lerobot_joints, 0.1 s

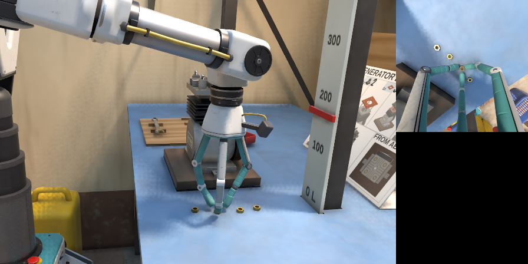R joints 84 62 -95 76 -91 76 -5, 577 -412 781, 0 0 -100, -94 -33 0, 18, tips 0 -16 200, 13 8 199, -13 8 200. Torso joints 310. Camera 443 -1052 1121, 13 95 -29, 99 -12 5
{"j1.pos": 84.5, "j2.pos": 61.6, "j3.pos": -94.7, "j4.pos": 75.6, "j5.pos": -91.4, "j6.pos": 76.3, "j7.pos": -4.9, "grip.pos": 10, "thumb_x.pos": 0.0, "thumb_y.pos": -16.0, "thumb_z.pos": 199.6, "index_x.pos": 13.2, "index_y.pos": 7.8, "index_z.pos": 199.4, "middle_x.pos": -13.3, "middle_y.pos": 7.7, "middle_z.pos": 199.5, "t1.pos": 310.3}

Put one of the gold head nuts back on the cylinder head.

{"j1.pos": 84.0, "j2.pos": 61.5, "j3.pos": -94.8, "j4.pos": 75.3, "j5.pos": -91.5, "j6.pos": 75.8, "j7.pos": -4.3, "grip.pos": 11, "thumb_x.pos": 0.0, "thumb_y.pos": -16.2, "thumb_z.pos": 199.7, "index_x.pos": 13.6, "index_y.pos": 8.5, "index_z.pos": 199.5, "middle_x.pos": -13.6, "middle_y.pos": 7.8, "middle_z.pos": 199.6, "t1.pos": 310.3}
